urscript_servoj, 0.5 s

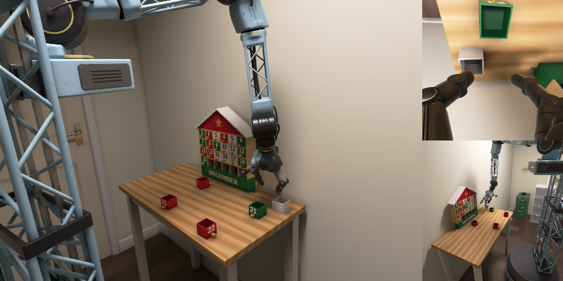R joints 34 73 -1 102 -62 -17 -47, 620 -312 109, 32 7 -95, 23 96 14, 61, tips 0 -44 176, 30 125 157, 0 41 178, -30 124 157. Torso joints 859. Camera -294 -697 562, 78 57 -25, 57 -82 -7
servoj([0.5940, 1.2692, -0.0186, 1.7782, -1.0774, -0.2882, -0.8259])
rq_move(153)
set_thumb([0.000, -0.044, 0.176])
set_index([0.030, 0.125, 0.157])
set_middle([0.000, 0.041, 0.178])
set_ring([-0.030, 0.124, 0.157])
set_torso([0.859])

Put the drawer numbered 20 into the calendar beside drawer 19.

servoj([0.7364, 1.2821, 0.1015, 1.7032, -1.4035, -0.1389, -0.6082])
rq_move(152)
set_index([0.030, 0.125, 0.156])
set_ring([-0.030, 0.125, 0.157])
